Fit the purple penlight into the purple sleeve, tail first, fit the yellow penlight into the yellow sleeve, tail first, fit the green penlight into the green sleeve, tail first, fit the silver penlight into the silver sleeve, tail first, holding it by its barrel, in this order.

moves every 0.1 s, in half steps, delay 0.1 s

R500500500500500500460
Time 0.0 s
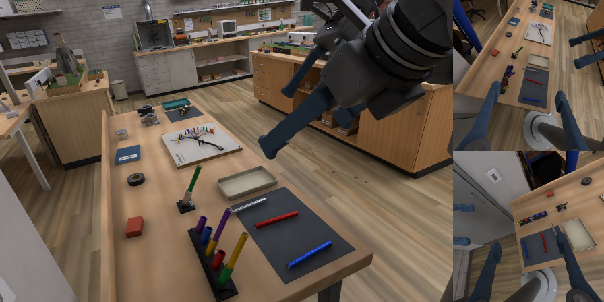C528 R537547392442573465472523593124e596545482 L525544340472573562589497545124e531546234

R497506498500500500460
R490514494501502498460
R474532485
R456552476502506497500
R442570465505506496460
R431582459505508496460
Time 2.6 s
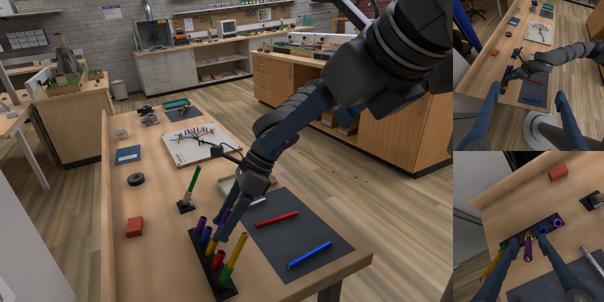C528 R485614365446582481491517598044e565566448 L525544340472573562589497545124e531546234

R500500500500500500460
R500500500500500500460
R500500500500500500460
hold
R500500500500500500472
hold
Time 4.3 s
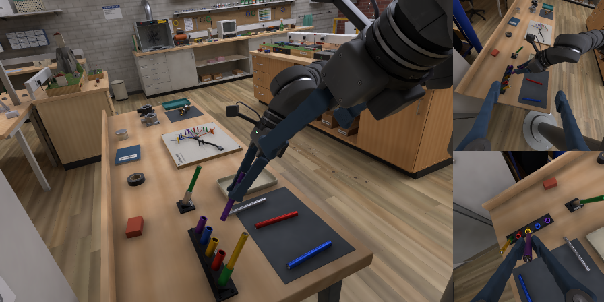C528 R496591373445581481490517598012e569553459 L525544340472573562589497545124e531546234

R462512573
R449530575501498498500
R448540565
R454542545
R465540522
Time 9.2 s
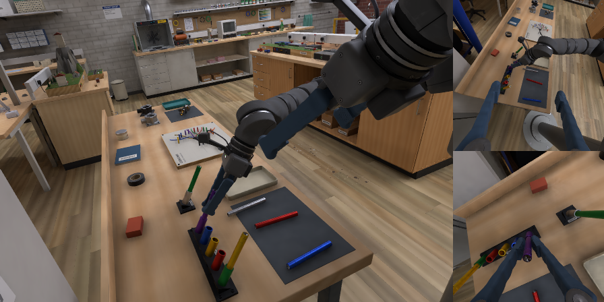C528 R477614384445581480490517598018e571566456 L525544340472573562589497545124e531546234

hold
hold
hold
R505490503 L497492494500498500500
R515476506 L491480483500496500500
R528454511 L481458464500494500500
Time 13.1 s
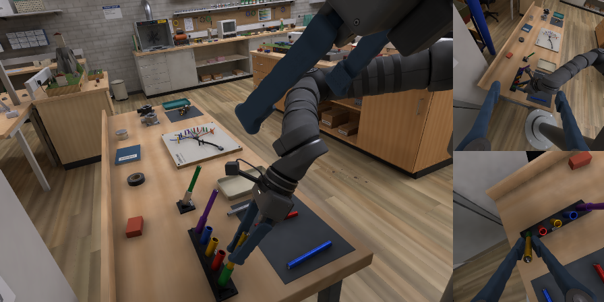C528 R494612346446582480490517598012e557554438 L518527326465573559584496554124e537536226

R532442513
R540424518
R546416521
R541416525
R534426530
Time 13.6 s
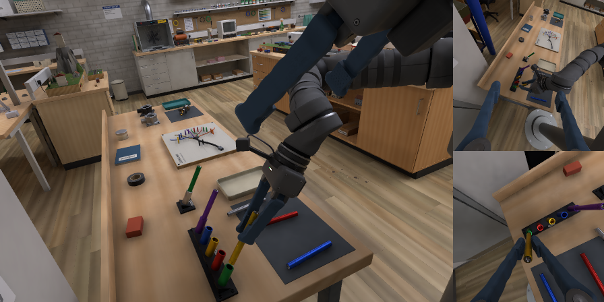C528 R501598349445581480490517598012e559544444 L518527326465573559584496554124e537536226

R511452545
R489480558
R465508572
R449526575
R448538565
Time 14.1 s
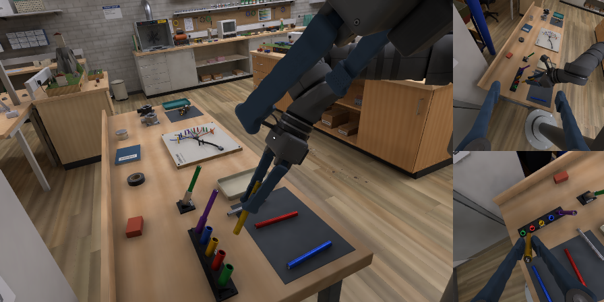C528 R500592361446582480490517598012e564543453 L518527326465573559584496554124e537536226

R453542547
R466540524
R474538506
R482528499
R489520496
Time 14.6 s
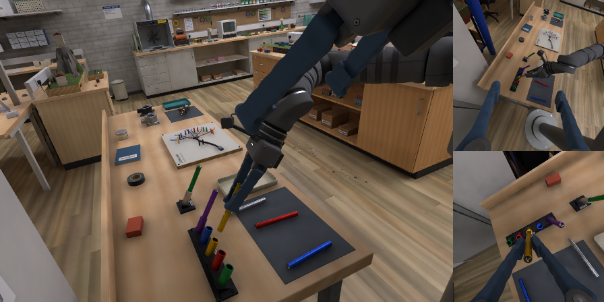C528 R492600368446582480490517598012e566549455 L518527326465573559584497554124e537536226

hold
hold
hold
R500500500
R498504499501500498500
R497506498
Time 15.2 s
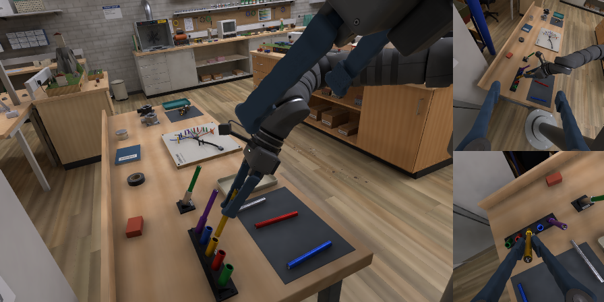C528 R491602368446582480490517598012e566550454 L518527326465573559584497554124e537536226

R495510497
R495510497
R495512497
R494512499
R494512499
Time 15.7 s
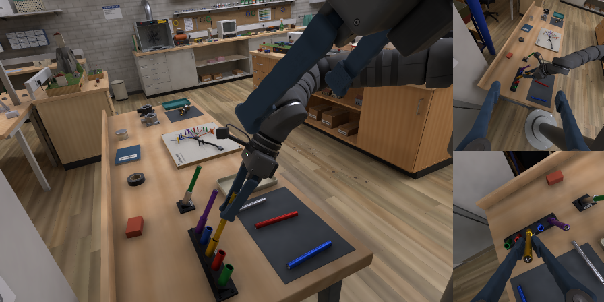C528 R490604367446582481490517598012e565551453 L518527326465573559584497554124e537536226

R494512499
R493512496
R493512496
R495510497
R495510497
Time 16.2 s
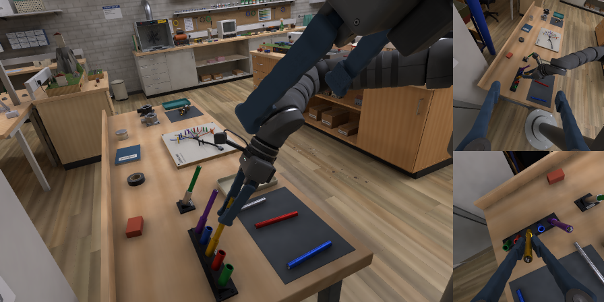C528 R488607367446582481490517598012e564552452 L518527326465573559584497554124e537536226

R495510497
R493512496
R492512498
R494512499
R494512499
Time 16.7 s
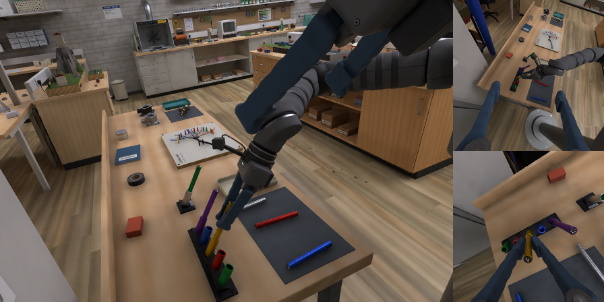C528 R487610366446582481490517598012e564554451 L518527326465573559584497554124e537536226

R495512497
R493512496
R495510497
R495510497
R495510497
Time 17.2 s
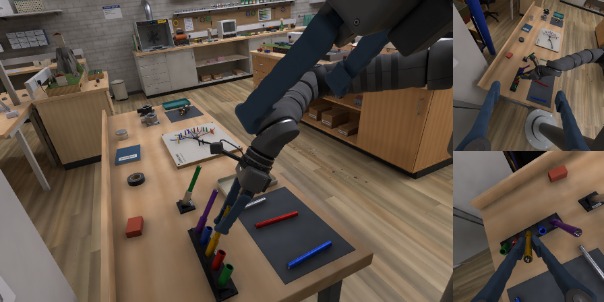C528 R486612365446582481490517598012e563556450 L518527326465573559584497554124e537536226

R493512496
R495512497
R497508498
R500500500
hold
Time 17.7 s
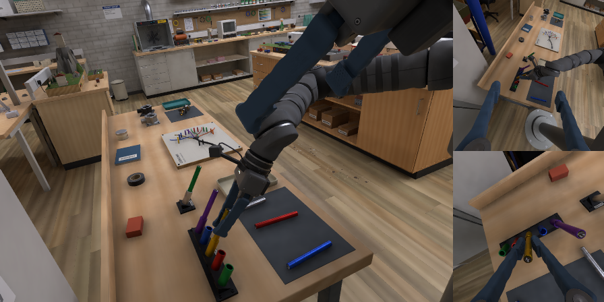C528 R485613365446582481490517598012e563556449 L518527326465573559584497554124e537536226

hold
hold
hold
hold
R500500500500500500531
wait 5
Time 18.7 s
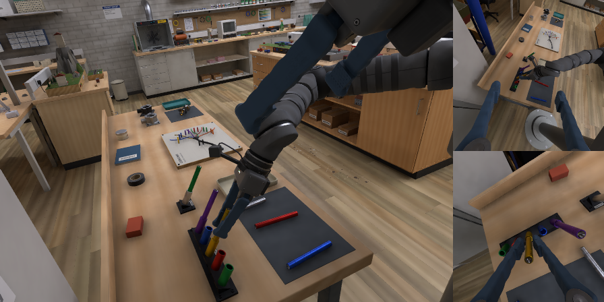C528 R485613365446582481490517598041e563556449 L518527326465573559584496554124e537536226

hold
hold
R507490504
R515476506
R528452511
R539432517
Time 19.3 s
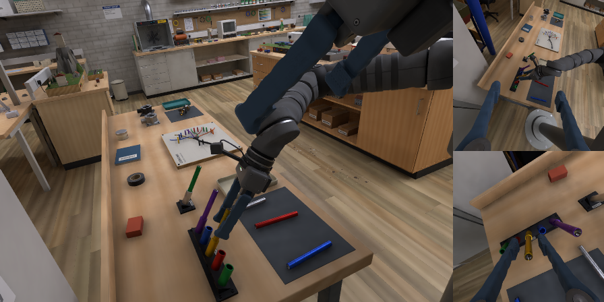C528 R487610366446582481490517598044e564554451 L518527326465573559584496554124e537536226

R536418534
R526414549
R504422571
R483434589
R468450603
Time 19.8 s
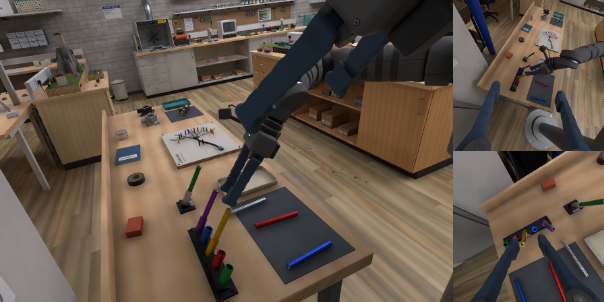C528 R491594375446582481490517598044e568546459 L518527326465573559584496554124e537536226

R460464608
R458480612
R457492611
R456508613
R458522609
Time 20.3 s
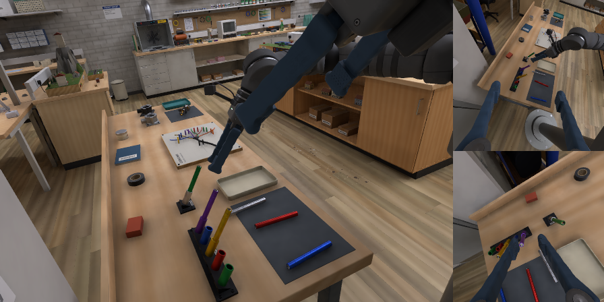C528 R482588401446582480490517598044e578543470 L518527326465573559584496554124e537536226

R459536603
R459548590
R459556562
R460562535
R458566509
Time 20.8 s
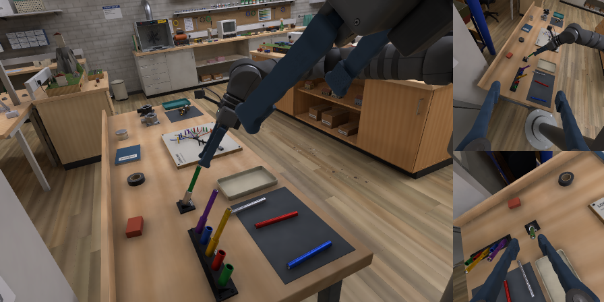C528 R473599418447582480490517598044e581549471 L518527326465573559584497554124e537536226

R457570495
R461566488
R467558486
R474540490501500503500
R482528495
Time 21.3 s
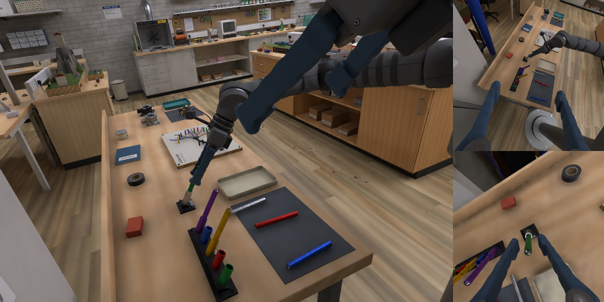C528 R466611417447582480490517598044e576555466 L518527326465573559584497554124e537536226

R490514497
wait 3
R500500500500500500460
R500500500500500500460
R500500500500500500460
hold
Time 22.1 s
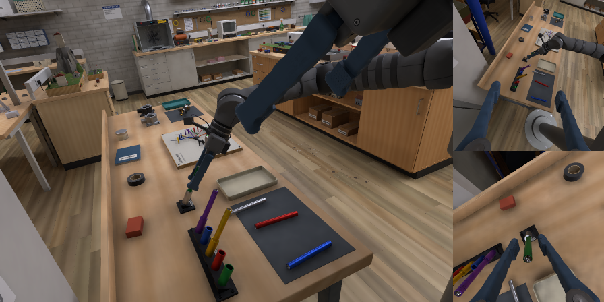C528 R464614416446582481490517598044e575557464 L518527326465573559584496554124e537536226

hold
R500500500500500500470
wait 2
R502498501
R505490503
R513476505
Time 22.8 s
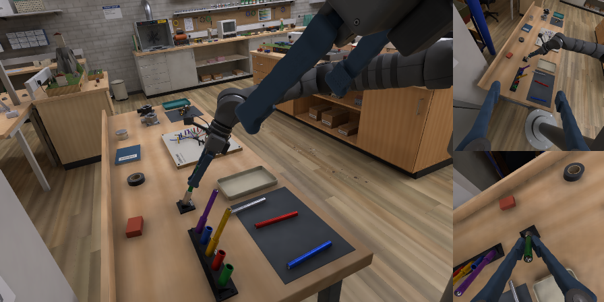C528 R464613416446582481490517598012e575557464 L518527326465573559584496554124e537536226

R525450512
R537428516
R547410519
R552402517
R547406501
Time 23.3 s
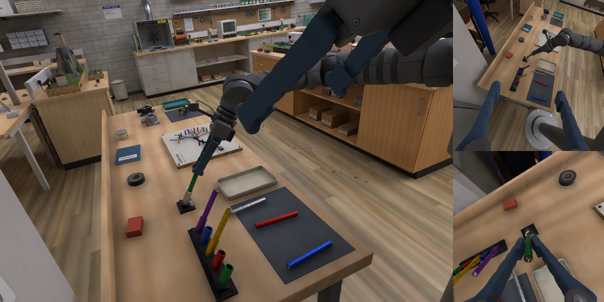C528 R471601419445581481490516598012e581550471 L518527326465573559584496554124e537536226

R539416478
R525436438
R516452406
R511470382e453472458
R514484373e449476451
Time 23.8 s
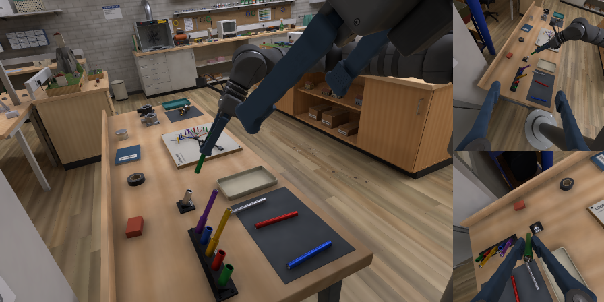C528 R477586412446582481490517598012e581543472 L518527326465573559584496554124e537536226

R519492371
R527500373
R535508375
R544514380
R552522382
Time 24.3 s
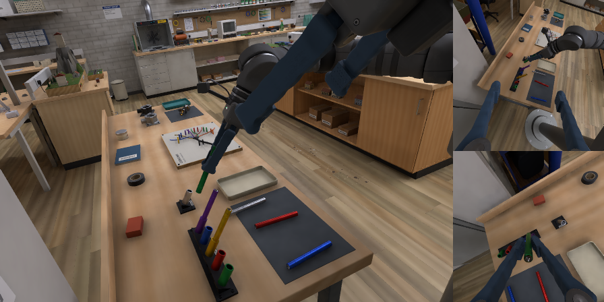C528 R482584384446582481490516598012e570539461 L518527326465573559584497554124e537536226

R559528386
R567538388499498497500
R570542395
R565548408
R551550425
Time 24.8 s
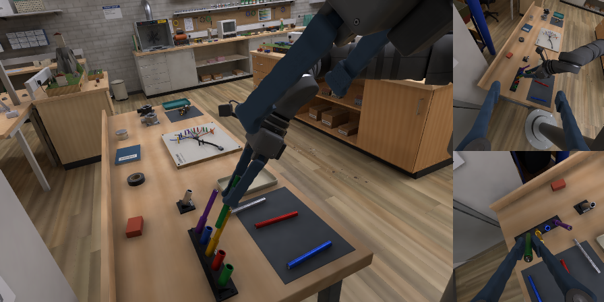C528 R496592358446582480490517598012e560542447 L518527326465573559584497554124e537536226

R525548450
R505546471
R492534486
R490524492
hold
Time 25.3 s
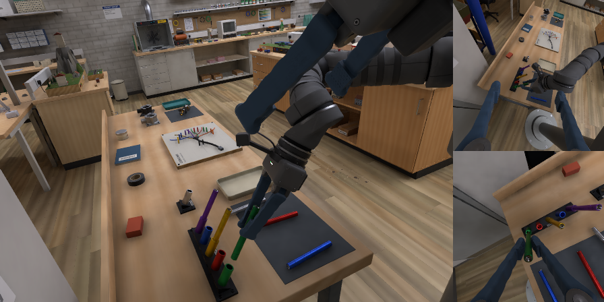C528 R500601349447582480490517598012e558547442 L518527326465573559584497554124e537536226

R497506498
hold
hold
hold
R499500502500502500500
R499502502501502503500
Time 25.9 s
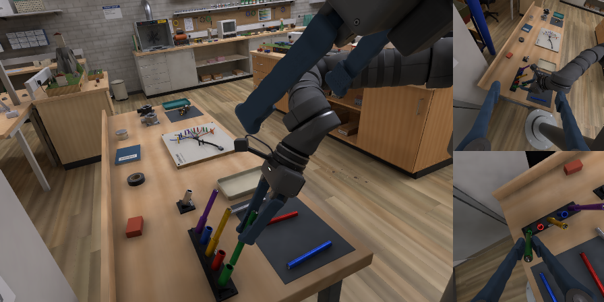C528 R499602348447582480490517598012e558548441 L518527326465573559584496554124e537536226

R497504501503504504500
R496508500
R495510497
R492512498
R493512496
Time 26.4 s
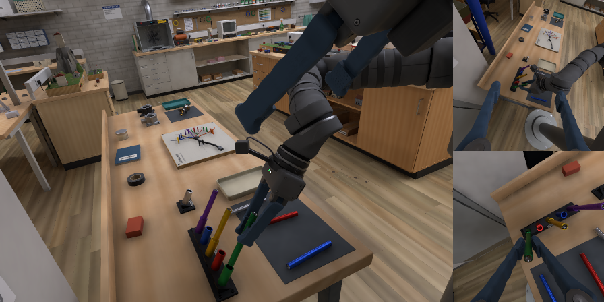C528 R498604348445582482491516598012e557548440 L518527326465573559584496554124e537536226

R495512497
R495512497
R495512497
R494512499
R494510499502500501500
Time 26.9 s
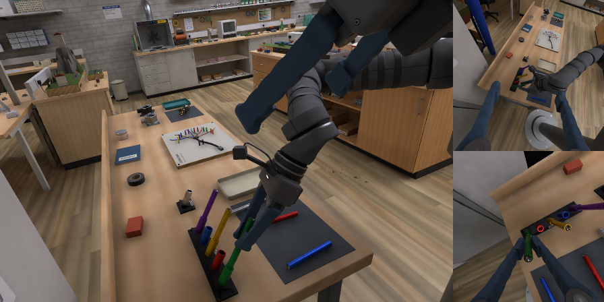C528 R497606348445582482491516598012e557550439 L518527326465573559584497554124e537536226

R494510499
R493510496
R493512496
R493512496
R494512499
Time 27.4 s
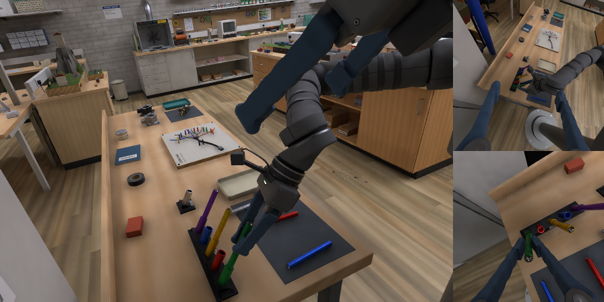C528 R496609347445582483491515598012e557551438 L518527326465573559584497554124e537536226

R494510499
R494510499
R495510497
R493512496
R493512496
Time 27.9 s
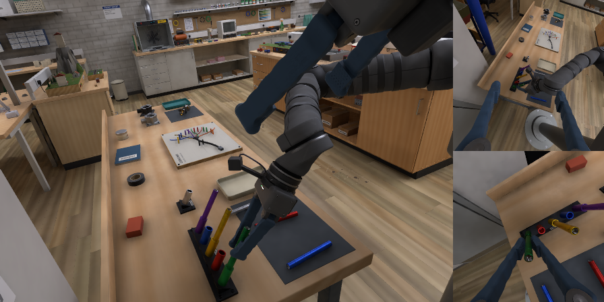C528 R494611347445582482491515598012e556553437 L518527326465573559584497554124e537536226

R493512496
R495510497
R494510499
hold
hold
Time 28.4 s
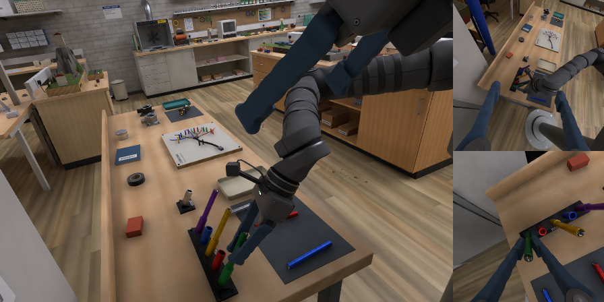C528 R493613346445582482491515598013e556554436 L518527326465573559584497554124e537536226

R500500500
hold
hold
hold
hold
hold
R500500500500500500531
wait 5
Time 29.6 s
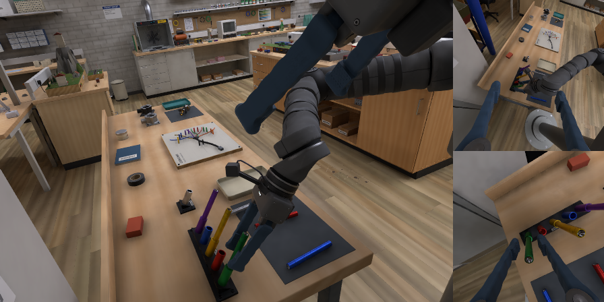C528 R493613346445582483491515598044e556554436 L518527326465573559584496554124e537536226

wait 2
R507490504
R515478506
R528454511
R541434513
R550418521
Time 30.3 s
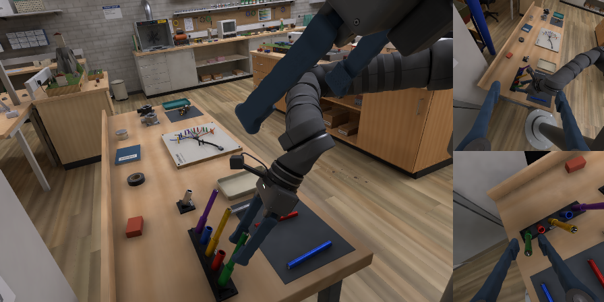C528 R496609347445581482491515598044e557552438 L518527326465573559584496554124e537536226

R552416529500498500500
R546438544502494501500
R537468562503490504486
R521506582505488507500
R510534597504484509500
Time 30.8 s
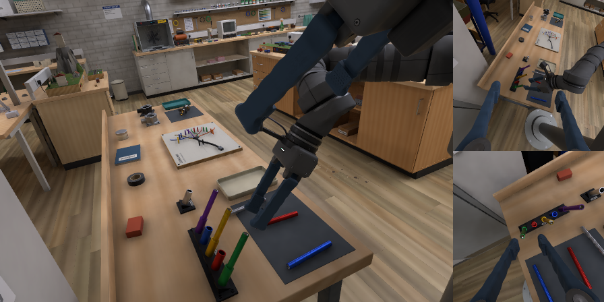C528 R506595356444580481487514598044e561543448 L518527326465573559584496554124e537536226

R503552605506482510500
R501558610506480510500
R499560609508480511500
R499560609507480513500e596530583
R501560610505482512500
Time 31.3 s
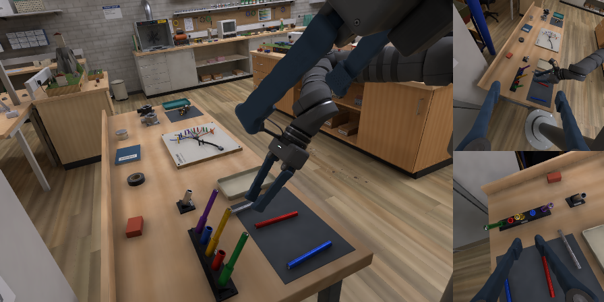C528 R506608381440576476471507595030e581552472 L518527326465573559584496554124e537536226

R502558608505482512500
R500556603506482510500
R500548591506484510500
R500538571504488509500
R501526548502492505500
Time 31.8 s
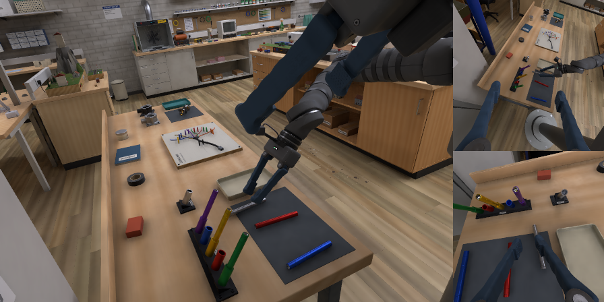C528 R506619402438573471459501591030e600556483 L518527326465573559584496554124e537536226

R500514525
hold
hold
hold
R498504499
R497508498
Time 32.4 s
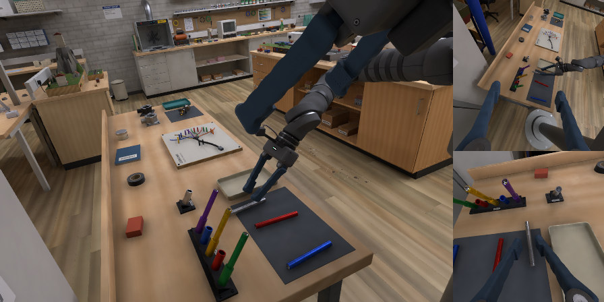C528 R506621405437572470457500590030e603556484 L518527326465573559584496554124e537536226

R493518496
R490528494
R488534493e485514490
R487534495502500501500
R489526496
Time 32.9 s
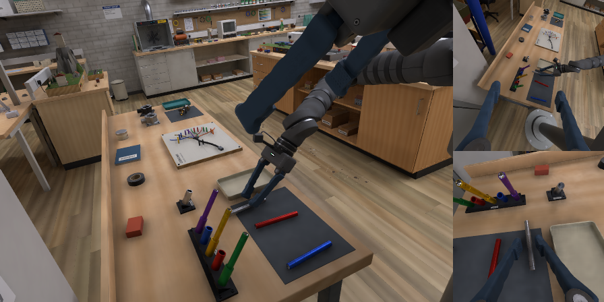C528 R504626404437572470457500590030e600559483 L518527326465573559584497554124e537536226

R493518496
R497510498
hold
hold
R500502500500500500470
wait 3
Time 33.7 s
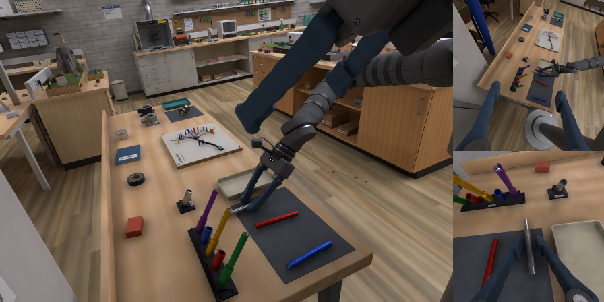C528 R503629404437572470457500590030e600561482 L518527326465573559584497554124e537536226

hold
hold
R500500500
hold
hold
R500490500
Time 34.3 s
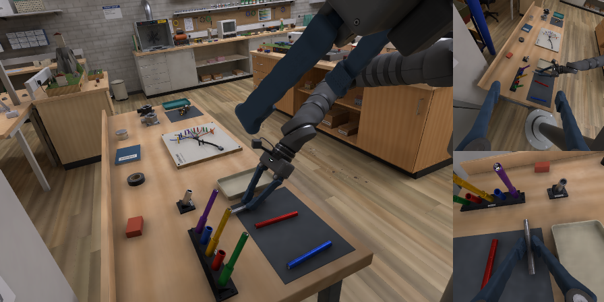C528 R503629404437572471457500590013e599561482 L518527326465573559584496554124e537536226

R500478500
R497456501
R497442501504498497500
R491440504510496494500
R483448506519492490500e462436490
